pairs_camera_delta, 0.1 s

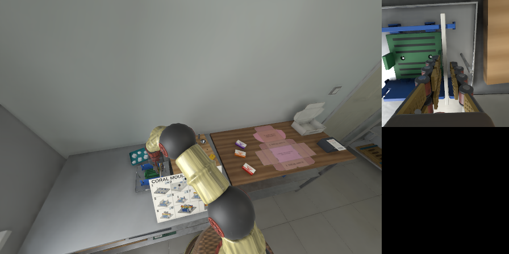R -224 309 959, 0 72 70, 98 -15 16, 16. Base. Camera 1833, 0 -72 -70

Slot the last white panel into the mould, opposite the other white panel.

position x=+1 y=-24 z=-22 grip=+4 | base forward=+0 left=+0 turn_left=+0.0
